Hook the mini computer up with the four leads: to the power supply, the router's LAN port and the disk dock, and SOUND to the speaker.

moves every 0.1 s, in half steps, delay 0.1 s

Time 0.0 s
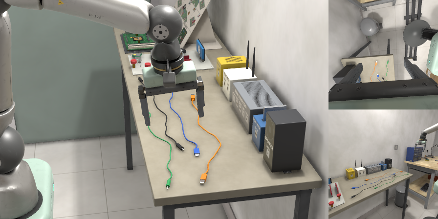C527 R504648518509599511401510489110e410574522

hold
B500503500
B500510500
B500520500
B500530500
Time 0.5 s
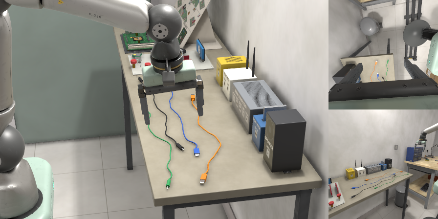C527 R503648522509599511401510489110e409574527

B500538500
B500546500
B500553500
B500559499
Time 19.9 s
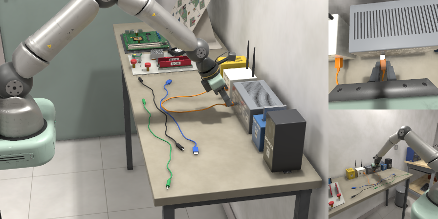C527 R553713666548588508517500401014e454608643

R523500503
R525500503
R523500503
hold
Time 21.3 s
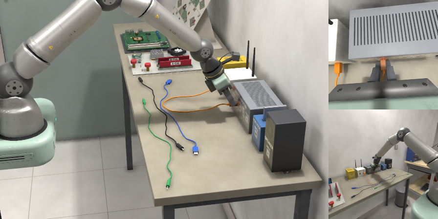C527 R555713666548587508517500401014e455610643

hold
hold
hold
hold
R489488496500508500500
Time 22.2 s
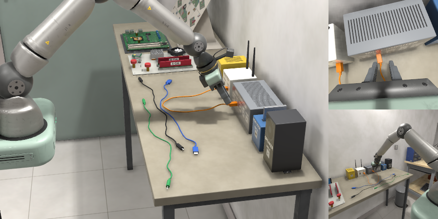C527 R548707661548587496492500400030e446604652

R456490431500558500500
R460498424500556500500
R460504424500556500500
R460506424498558500500
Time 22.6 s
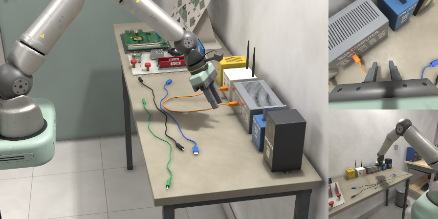C527 R538706645542587477451501413030e440603661

R460506424498556500500
R461506426500556500500
R460508424500556502500
R461508426498556502500
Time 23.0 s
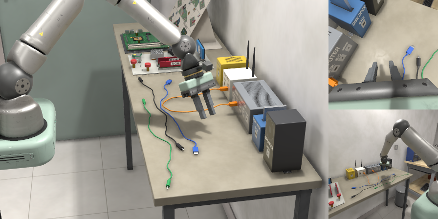C527 R529708628528588461418500442030e440606667

R461510428498556500500
R464514434498556500500
R470518441500554500500
R481520455500544500500
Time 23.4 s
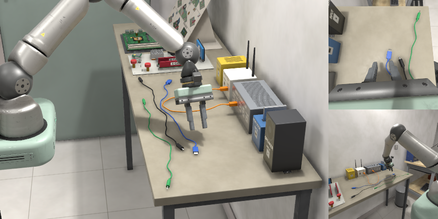C527 R522711613509587452402500482030e444612669

R488520472500530500500
R496512489500516500500
hold
R500500500
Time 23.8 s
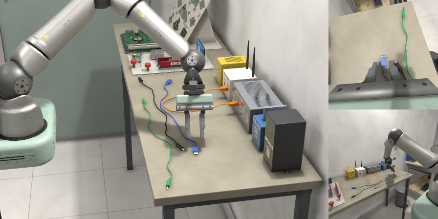C527 R520713609502588452400500497030e448616669

hold
R500502500
R501514496
R500528492
R500532490498502500500
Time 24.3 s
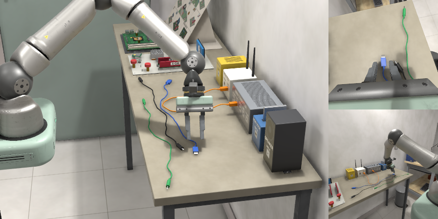C527 R520717608502587452400500497030e449617668

R500530490
R501524494500500500500
R501516496
R500508498
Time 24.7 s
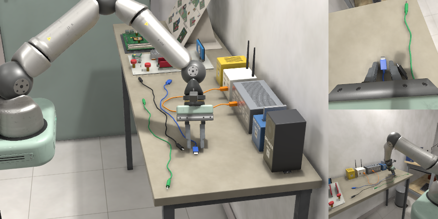C527 R520722607501587451400500498030e452621668

hold
hold
hold
R500500500500500500470
hold
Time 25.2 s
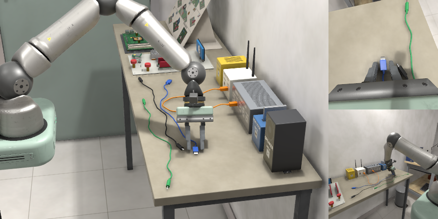C527 R520722607501587451400500497021e452621668

hold
hold
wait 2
R502484500500492500500
R504468501500482500500
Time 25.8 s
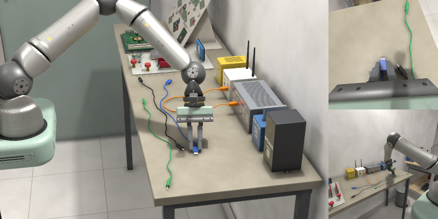C527 R520721607502587451400500495016e451620668

R509460502500466500500
R519462502500452500500
R529464502500446500500
R539470502500444500500
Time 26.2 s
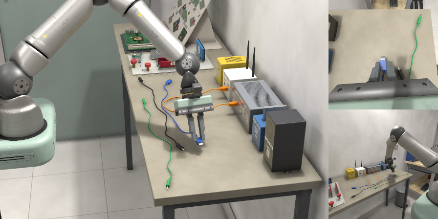C527 R524713607518587455407500462016e446609663

R550480504500444500500
R552488506500444500500
R554494505502444500500
R552496506502444500500
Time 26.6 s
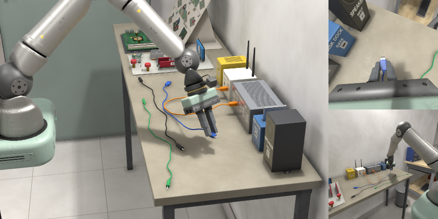C527 R536710609535587467432500427016e447603650

R553502508500444500500
R553504510500442500500
R551506510502442500500
R549506509502444500500
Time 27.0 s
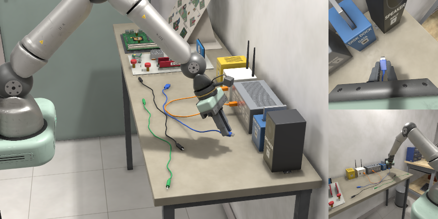C527 R547710610546587485470499405016e451602630

R545508509502444500500
R539512511502446500500
R528510509502456500500
R518510509502468500500
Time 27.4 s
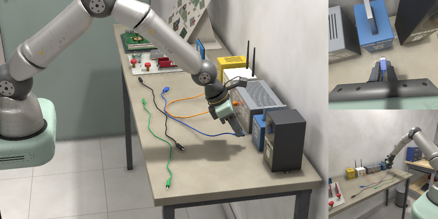C527 R556712613548587504509500400016e455607609

R509506504500482500500
hold
hold
hold
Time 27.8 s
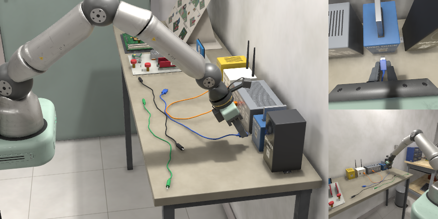C527 R557713613548587508517500401016e456608605

hold
hold
R510502500
R518502500
R518502500
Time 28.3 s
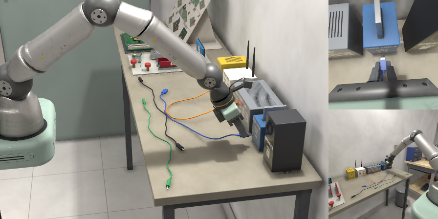C527 R559713613548587508516500401016e457610605

R515500501
R513500502
R513500502
R515500503
